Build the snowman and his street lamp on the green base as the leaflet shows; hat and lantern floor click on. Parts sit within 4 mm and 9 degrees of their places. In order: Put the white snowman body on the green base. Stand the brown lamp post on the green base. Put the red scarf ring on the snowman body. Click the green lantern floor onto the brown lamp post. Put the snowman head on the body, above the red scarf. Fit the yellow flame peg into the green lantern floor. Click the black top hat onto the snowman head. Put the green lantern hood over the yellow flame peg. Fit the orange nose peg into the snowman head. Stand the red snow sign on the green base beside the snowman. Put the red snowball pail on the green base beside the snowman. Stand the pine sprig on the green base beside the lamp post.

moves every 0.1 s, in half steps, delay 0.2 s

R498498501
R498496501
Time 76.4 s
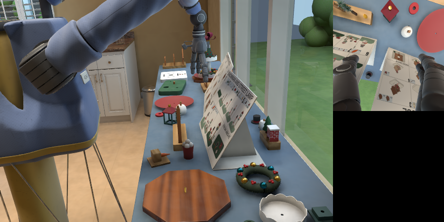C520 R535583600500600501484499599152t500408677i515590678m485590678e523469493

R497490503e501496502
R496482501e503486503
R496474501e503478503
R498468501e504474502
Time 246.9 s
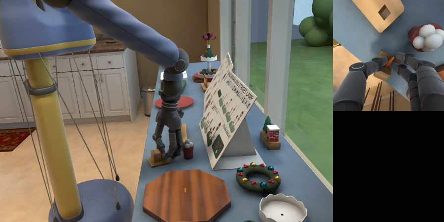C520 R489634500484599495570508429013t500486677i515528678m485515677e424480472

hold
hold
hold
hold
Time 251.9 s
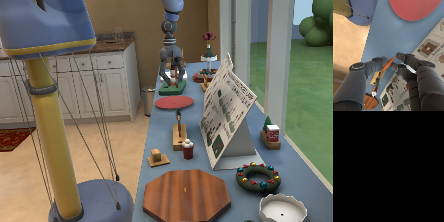C520 R501590604500600492593503537013t500486677i515529678m485515678e495462510

R485506608502464499500e576498614
R483508607502464499500e567506611
R482508608501464502500e561510614
R481508606501464502500e552506616
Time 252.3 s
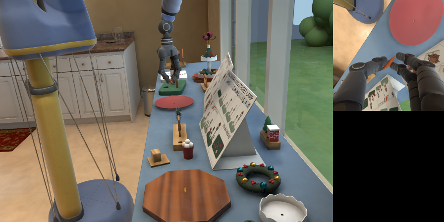C520 R498593628502600493579503561013t500486677i515529678m485515678e516460537

R479510605500464500500
R479508608502464499500
R478510609503464500500e528512613
R478510606501464502500e524506614
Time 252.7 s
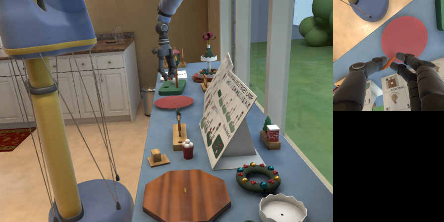C520 R494595652503600493559504581013t500486677i515529678m485515678e529462566

R479508605500464500500
R479508608502466499500
R479508608502468499500
R479508605500468500500e501510605
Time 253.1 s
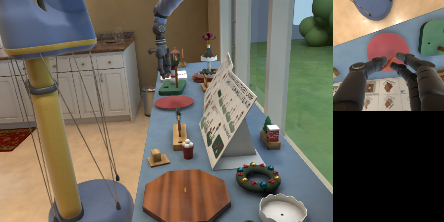C520 R491598673504600494538504593013t500486677i515529678m485515678e535464595

R481508606500468500500e496506603
R480506609502468499500e493506599
R479506608502470499500e489508594
R482506608503470500500e482510592
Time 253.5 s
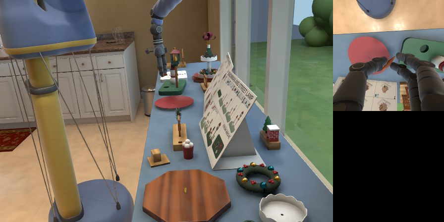C520 R486600699506600495511504599013t500486677i515529678m485515678e535466621

R483508607501472502500e481508588
R486506607500474500500e478506588
R486506607502474499500e474508586
R489506607502476499500e471506583
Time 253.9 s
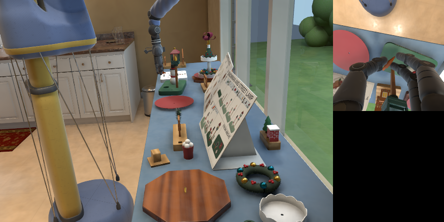C520 R483603723506600497488504599013t500486677i515529678m485515678e531467644

R492512607502478499500e468512580
R503516598502480499500e471512567
R514518580502482499500
R523522546502488499500
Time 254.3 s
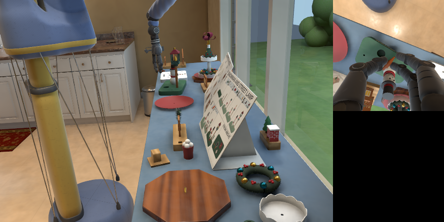C520 R481605747507600498471504595013t500486677i515529678m485515678e524469664

R530520516503494500500
R518512500
R506502498502500499500
hold
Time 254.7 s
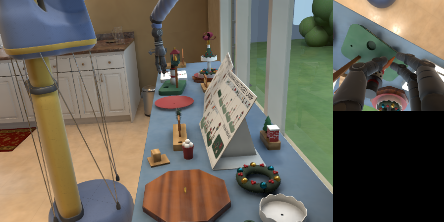C520 R487610756507600499463504593013t500486677i515529678m485515678e520472671

hold
hold
hold
R497498500
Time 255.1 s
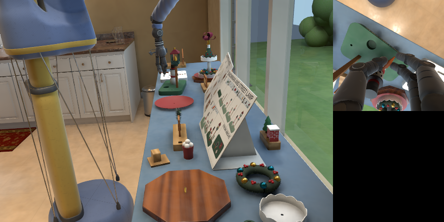C520 R487610756508600499463504593013t500486677i515529678m485515678e520472670

R496498498
hold
hold
hold
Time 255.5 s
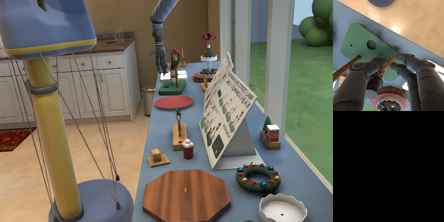C520 R487610755508600499463504593013t500486677i515529678m485515678e520472670

R504498499500502500500
R511500498500504497500
R509500498
R504498499
R504498499
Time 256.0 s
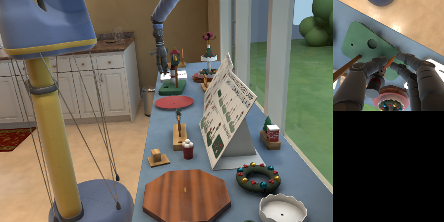C520 R489610755508600499465504594013t500486677i515529678m485515678e521472670

R504498499
R504498499501500502500
R504496499501500504500
R504496499
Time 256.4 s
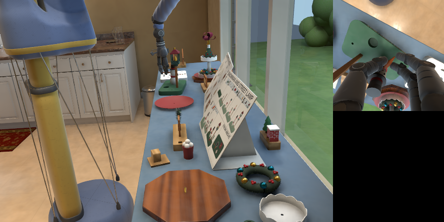C520 R490610755508600499465504594013t500486677i515529678m485515678e521472669

R503496500500500503500
hold
hold
R497498500
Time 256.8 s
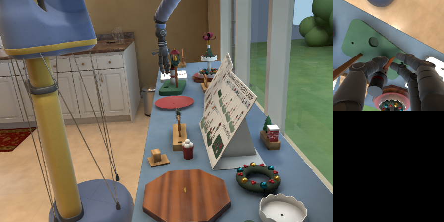C520 R492610754506600500465502594013t500487677i515529678m485515678e522472667

hold
hold
R502498499500498500500
R506498498501496502500
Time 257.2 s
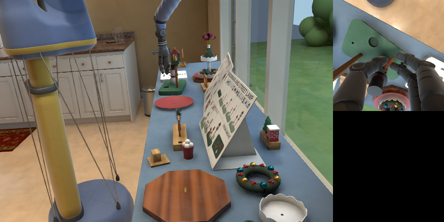C520 R492610754506600500465502594013t500486677i515529678m485515678e522472666

R507496499500496503500
R507496499500498503500
R507498499501500502500
R507498499501500502500
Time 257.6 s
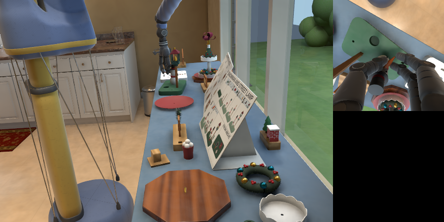C520 R493610754504600500462502593013t500487677i515529678m485515678e523472665

R504496499500500503500
hold
R496500501499500496500
R491500502499500490500e491494521
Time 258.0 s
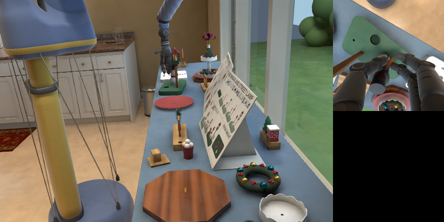C520 R495610753502600500463501593013t500487677i515529678m485515678e524472663

R490500503498500491500
R491500502498500494500
R494500500499500496500
hold
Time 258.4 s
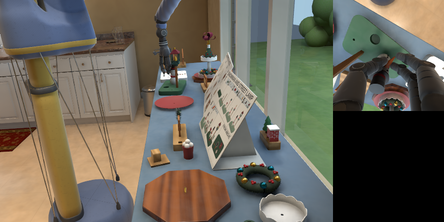C520 R494610754507600499463504593013t500487677i515529678m485515678e522471666

hold
hold
hold
Rt500499500m500497499
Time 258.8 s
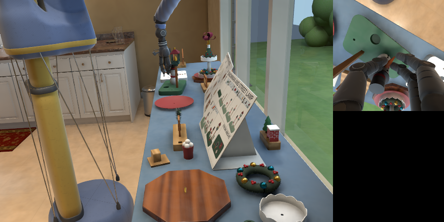C520 R494610754509600499463504593013t500487677i515529678m485515678e522471667

Rt500501500m500499500
Rt500499500i500502500m500502500
Rt500498500i500503500m500503500
Rt500496500i500505500m500504500
Rt500487500i500508500m500510500
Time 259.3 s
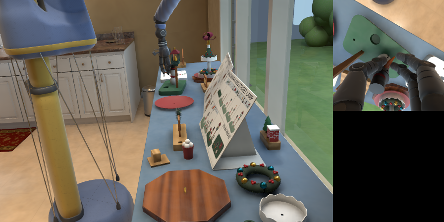C520 R494610754509600499463504593015t500485677i515529678m485516678e522471668

Rt500487500i500506500m500510500
Ri500502500
Ri500497500
Ri500494500m500501500
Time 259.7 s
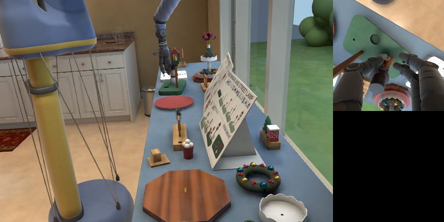C520 R494610754509600499463504593035t500473677i515536678m485525678e522471667

Ri500493500
Ri500493500
R487496503
R470494508
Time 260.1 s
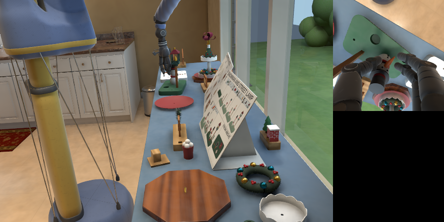C520 R494610754509600499463504593035t500471677i515531678m485527678e522471667

R458486510i500499500
R458472510
R464464510
R471468506
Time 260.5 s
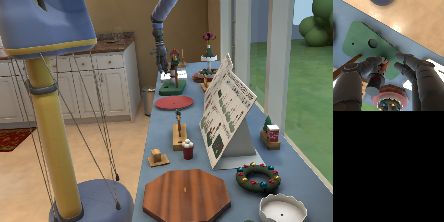C520 R488608755509600499463504593034t500471677i515527678m485527678e521471670

R483480504
R491490502
hold
hold
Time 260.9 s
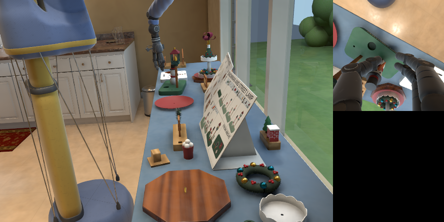C520 R483603756509600499463504593034t500471677i515527678m485527678e520468672

R502492472500498500500t500502500i500499500m500499500e512492477
R508488438502494499500e527482445
R514484406502490499500e537478418
R517484382502486499500i500499500m500499500
R518482374502484496500e540478390
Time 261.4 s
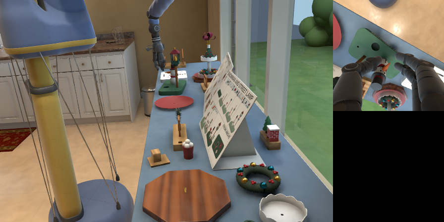C520 R484602750509600500461504592032t500472677i515526678m485527678e523466666

R515484371500484497500e534476386
R514486375500484497500e527480382
R513486370500482497500e526482367
R510486367502480499500e519486357
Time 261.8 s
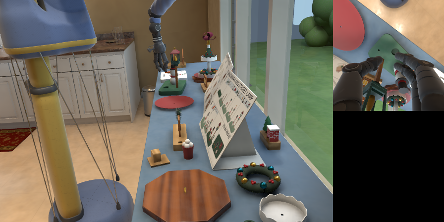C520 R488598723511599503451503587030t500473677i515526678m485526678e531460643

R513482370503480497500e511480351
R508490374503480497500
R509486382502480496500e493494345
R506490387500480497500e486484361
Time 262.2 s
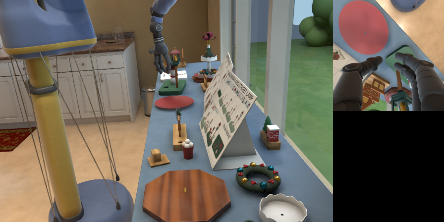C520 R492596694513599507438502579030t500473677i515526678m485526678e535456612

R502490398502482499500e478482364
R503490402503484497500e467494349
R501494407502484499500e459508348
R502492411502484499500e449508349
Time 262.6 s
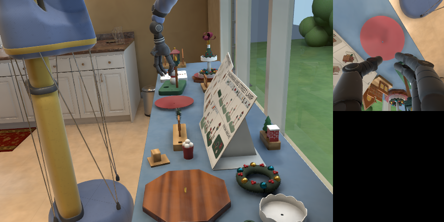C520 R494593669514598511427502569030t500473677i515526678m485526678e532453581

R502494416504484499500e440508351
R501494418503486497500e429510353
R500494421502486499500
R502492422502486499500
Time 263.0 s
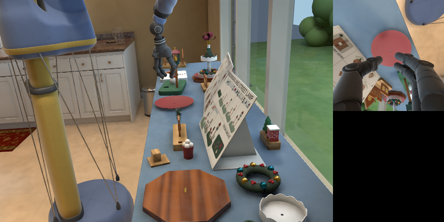C520 R495592648514598516419502559030t500473677i515526678m485526678e522454548

R501492428504486499500
R500494426504488499500
R501496425502488499500e392522387
R503496426502486499500e388524394
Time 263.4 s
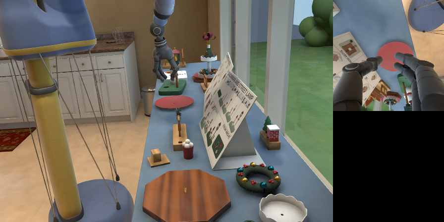C520 R496591631513597520413501550030t500473677i515526678m485526678e503458518

R503496426502486499500
R500496426503488497500
R502496422504488499500
R504496415503486500500e371522426
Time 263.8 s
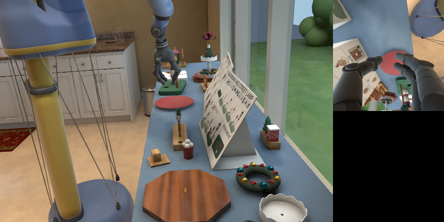C520 R497591614511597523409501541030t500473677i515526678m485526678e479464495

R506496408502486499500e376508438
R508496393502484499500
R509496382504482499500
R511496375504480499500e368510460
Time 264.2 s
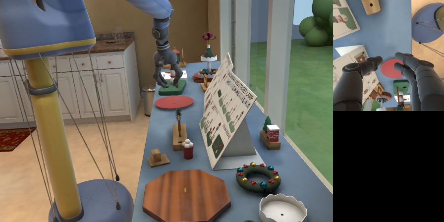C520 R498590595509596526405501531030t500473677i515526678m485526678e451469479

R511500372504482499500e390506473
R513504370504482499500e411502482
R515510374503484500500e434496488
R515518379503486500500e458496494
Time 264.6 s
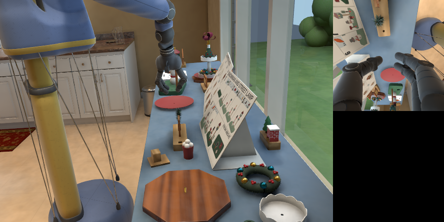C520 R501590567506595531402500517030t500473677i515526678m485526678e423471471

R514530396502488499500e482496497
R509538424500490500500e500494500
R505542459e518502503
R502534487499498498500e521504503
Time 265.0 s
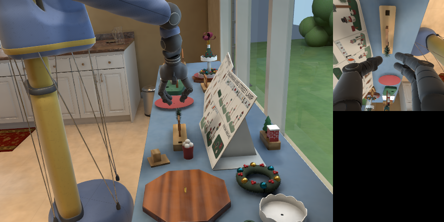C520 R504595541502594535400500506030t500473677i515526678m485526678e411470469

R500518500
hold
hold
hold
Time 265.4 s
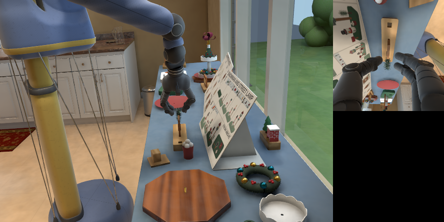C520 R505603535501594535400500503030t500473677i515526678m485526678e414470469

hold
hold
R501496504
hold
hold
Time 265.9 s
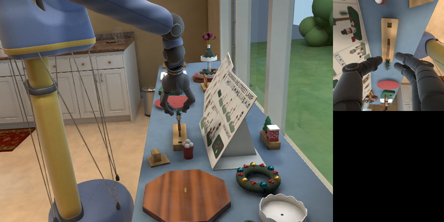C520 R505603535502594534400500503030t500473677i515526678m485526678e413470469

hold
R497524500t500506500i500495500m500495500
R497550500497498500500
R499552498t500506500i500495500m500495500e534506505
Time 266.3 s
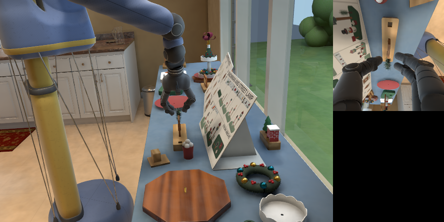C520 R505602535502594534400500503030t500473677i515526678m485526678e414470469

R500540497t500504498i500497499m500497499e525506505
R497520500t500511496i500492498m500492498e517508504
R496504501t500501500i500498500m500498500
Rt500498501
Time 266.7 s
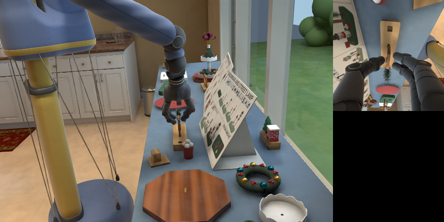C520 R505613534501594533400500502019t500479677i515520678m485521678e420471470

hold
hold
hold
hold
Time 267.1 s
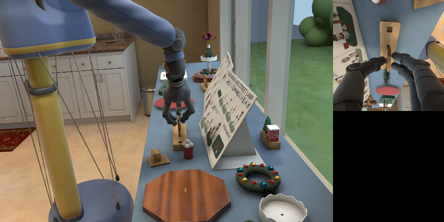C520 R505614534501594533400500502014t500482676i515518678m485518678e420471470

hold
Rt500504500i500496500m500496500
Rm500495500
Rt500505500i500495500
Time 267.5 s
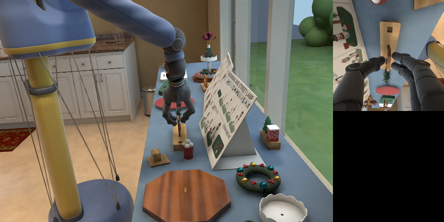C520 R505614534501594533400500502016t500480676i515518678m485518678e420471470

Rt500504500i500495500m500495500
Rt500504500i500495500m500495500
Rt500499500i500499500m500498500
Rt500503499i500499499m500498499
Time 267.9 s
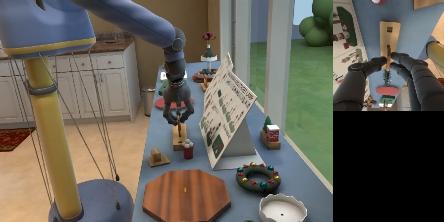C520 R505614534501594533400500502007t500485677i515514678m485514678e420471470

Rt500506497i500497498m500497498
Rt500507497
Ri500495498m500496498
hold
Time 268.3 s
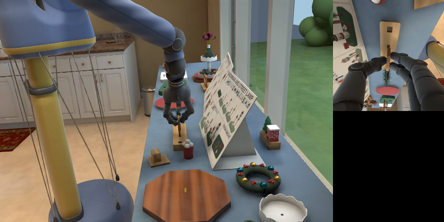C520 R505614534501594533400500502005t500485677i515513678m485512678e420471470

hold
R498472501
R498448501
R494438502e475494495
R495432504e475498495
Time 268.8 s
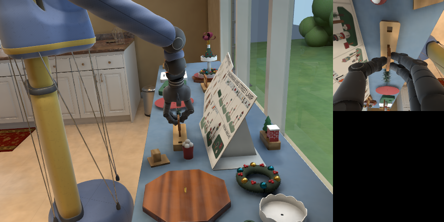C520 R505612534501594533400501502004t500486676i515513678m485512678e419471470

R497416505e470498496
R498400510e470494496
R499394517501502502500e479488497
R497394524500502503500e487494498
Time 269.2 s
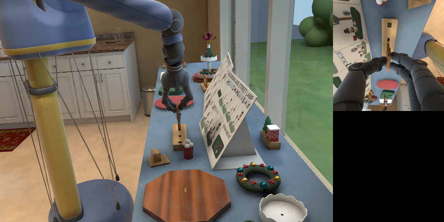C520 R504597535502594533400501503004t500486676i515513678m485512678e411470469

R499396538e497494500
R502404554e514496501
R503424574501502502500e531496502
R502450591e546504505
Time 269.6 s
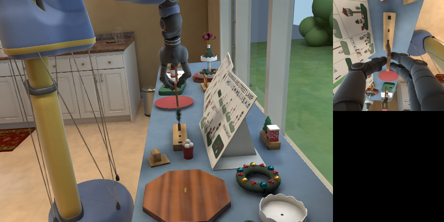C520 R504577539502594533400501504004t500486676i515513678m485512678e406468468

R503474605e565502508
R503494608501502502500e573500511
R502510609e578498514
R502518609e581494517
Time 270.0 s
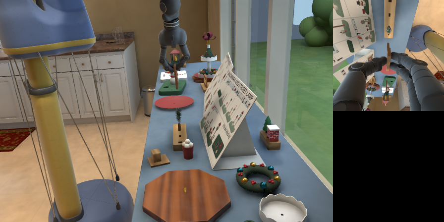C520 R505562555502594533400501505004t500486676i515513678m485512678e415468469

R496526606500502500500e585500522
R495526605
R492524607502502499500
R492522607
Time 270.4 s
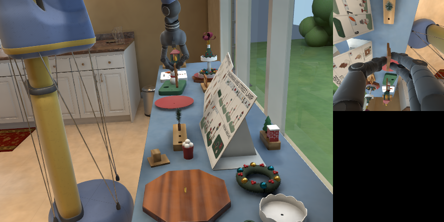C520 R506566582502594533400500506004t500486676i515513678m485512678e434467473

R491516606502502499500
R488510605
R483504609501502502500
R482500608501504502500
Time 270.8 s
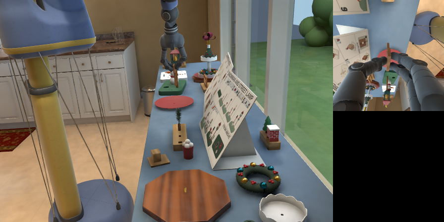C520 R505572605502594533400500508004t500486676i515513678m485512678e458464483

R482496608
R481492606502502499500e596490575
R481486606
R481484606502502499500
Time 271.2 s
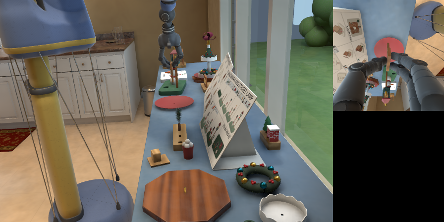C520 R501573629502594533400499510004t500486676i515513678m485512678e482463498

R478484606
R479484608500502500500
R481482606
R482482605501502502500e570480612
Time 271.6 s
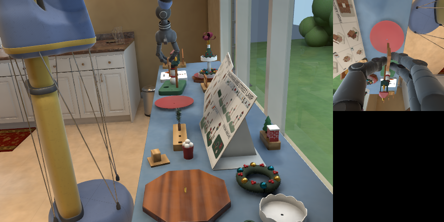C520 R498570653503594534401499511004t500486676i515513678m485512678e505461520

R482480605503502500500e561474614
R482480608502502499500
R482484605
R485486605500502500500
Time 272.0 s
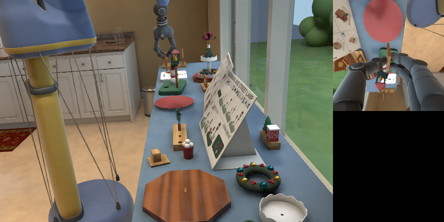C520 R494567677503594534401499513004t500486676i515513678m485512678e522457549

R488490608e532492617
R489494607502502499500e526492613
R492496607e519502608
R495500607503502500500e512506597
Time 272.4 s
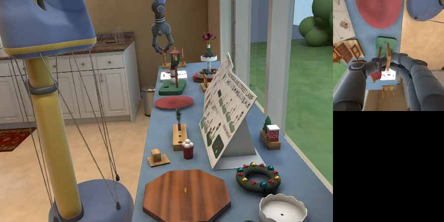C520 R491564700503594534401499514004t500486676i515513678m485512678e532454577

R496506606
R501508605502502499500
R502518607
R502524607502502499500e497522598
